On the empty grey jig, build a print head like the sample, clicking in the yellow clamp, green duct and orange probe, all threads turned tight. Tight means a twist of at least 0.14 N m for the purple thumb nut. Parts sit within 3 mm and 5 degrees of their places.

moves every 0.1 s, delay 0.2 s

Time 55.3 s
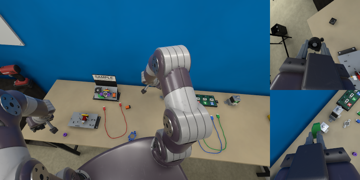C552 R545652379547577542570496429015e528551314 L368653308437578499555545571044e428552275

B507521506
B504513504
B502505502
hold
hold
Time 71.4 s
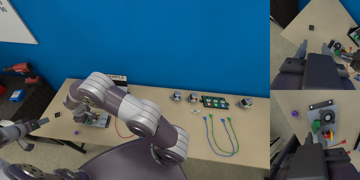C552 R428671323499600500515500599020e475565302 L372653314497578562592478532052e411553259

hold
hold
R501499500
hold
R505497501499501501531
R512494503497502501500
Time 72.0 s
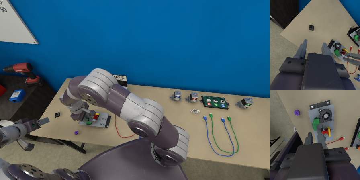C552 R428666323499600500515500599020e476563302 L372653314497578562592478532052e411553259

R525493508494507505500
R539495514489514511500
R547497518486518519500
R548499521487522525500
R549500524492525525500
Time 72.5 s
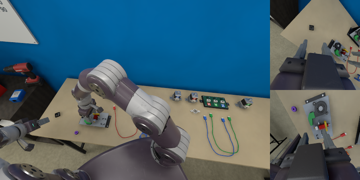C552 R443664329481597486532519593051e490555310 L373653314497578563592478532052e411553259

R551502527496526520500
R556505528497526509500
R560510527496525494500
R560513524494524482500e518498509
R556515521494522476500e506498512 Le502501500
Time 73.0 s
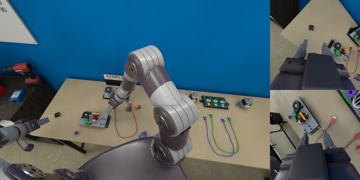C552 R469666341452587493561539569051e513554319 L372653314497578563592478532052e410553259

R553514519495520473500
R550517519497518475500
R547521520501516479500
R535519515502511485500
R519515508502506491500
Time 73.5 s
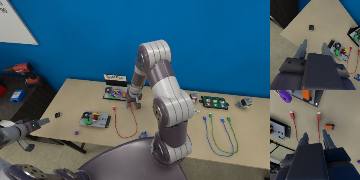C552 R499676352489599497592512536051e515556329 L372654314497578562592478532052e411554258

R508509504
hold
R500500500501500499500
R499500500
R500500500
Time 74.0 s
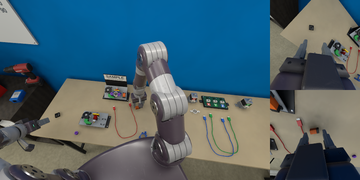C552 R506681356499600500596501529051e515559332 L372654314497578562592478532052e411554258

hold
hold
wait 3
R500506498
R499512497
R500514498
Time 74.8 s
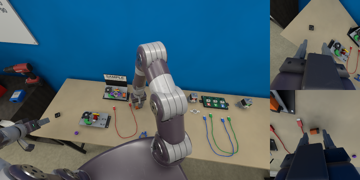C552 R506684355500600500596500528051e514560333 L372654314497578562592478532052e411554258

R501512499
R501507499
hold
hold
hold
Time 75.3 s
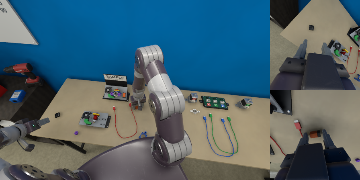C552 R506688355500600500596500528051e513564335 L372654313497578562592478532052e411554258

R501499499500500500460
R501499499500500500460
R500499500500500500460
R500499500500500500490
R500495499500501500490
R500486498500502500490
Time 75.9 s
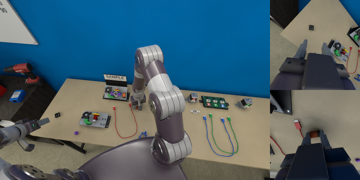C552 R506688355500600500596500529035e513564335 L372654314497578562592478532052e411554258

R492477494500510500500
R478470487500522500500
R467468482500533500500
R460472479500541500500
R457477477499546501500
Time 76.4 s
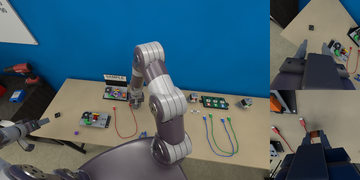C552 R499677352500600500600500505035e509554325 L372654313497578562592478532052e411554258

R457481476499547501500
R457484477500546501500
R455486476500547501500
R454488476499547501500
R454490475499547501500
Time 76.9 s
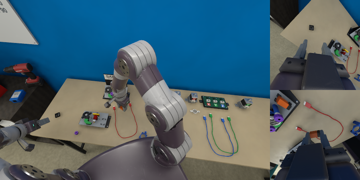C552 R476666340501600501569500428035e499549312 L372654314497578562592478532052e411554258

R455497475500544501500
R455506475500539501500
R465516481500529501500
R483527490500515501500
R496530497500506501500
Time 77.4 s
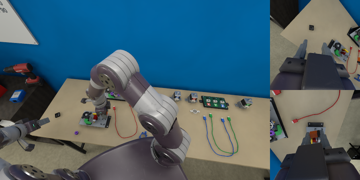C552 R450667327501600500493500400035e486554305 L372654314497578562592478532052e411554259

R501523500
R502513500500500501500
hold
R501500499
hold
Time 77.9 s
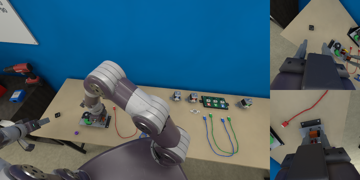C552 R449677326500600500488500401035e481561307 L372654314497578562592478532052e411554258

hold
hold
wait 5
R501500499
R502502498
R502503498
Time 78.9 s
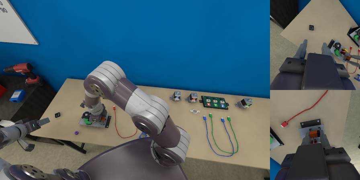C552 R449677326500600500488500401035e481561307 L372654314497578562592478532052e411554258

R502502499
R502502499
R501503499
R501503500
R501502500
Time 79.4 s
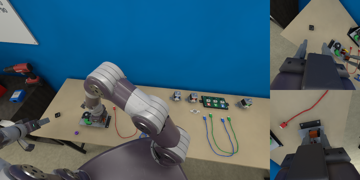C552 R449679325500600500488500401035e480562307 L372654314497578562592478532052e411554258

R501503499
R501503499
R501499499
hold
hold
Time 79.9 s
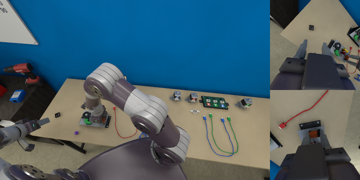C552 R449680326500600500488500401035e479563308 L372654314497578562592478532052e411554259

hold
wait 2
R501501500
R501503500
R501505500
R501506499
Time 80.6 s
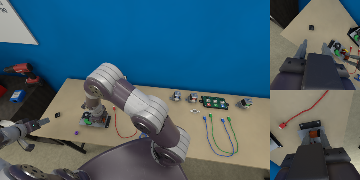C552 R449680326500600500488500401035e479563308 L372654314497578563592478532052e411554259

R501508499
R501510499
R501511499
R501512499
hold
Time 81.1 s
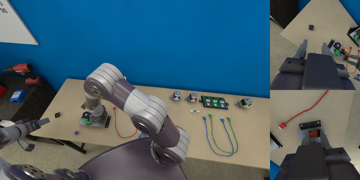C552 R448681326500600501488500401035e478563308 L372654314496578563592478532052e410554259

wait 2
R501509499
R501506499
R501502499
R501499499
R501498499
